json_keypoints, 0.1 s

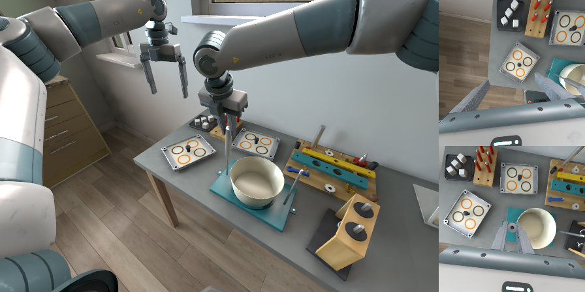R 574 117 246, 29 -10 -95, -30 -96 1, 23. L 679 388 311, 0 0 -100, 0 -100 0, 128. Base. Head 16 41. Camera 137 26 571, 72 21 -66, 28 -96 0
{"right": {"points": [538.6, 129.2, 360.3, 580.0, 138.0, 245.9, 567.3, 96.8, 246.3]}, "left": {"points": [678.8, 388.2, 431.4, 678.7, 314.1, 311.5, 678.5, 462.1, 311.4]}, "base": [0.0, 0.0, 0.000], "head": [0.280, 0.714]}

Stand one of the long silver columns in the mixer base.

{"right": {"points": [538.3, 128.6, 309.9, 577.9, 132.0, 195.6, 568.6, 101.9, 195.8]}, "left": {"points": [678.9, 388.0, 431.5, 678.7, 314.0, 311.5, 678.5, 462.0, 311.5]}, "base": [0.0, 0.1, 0.000]}
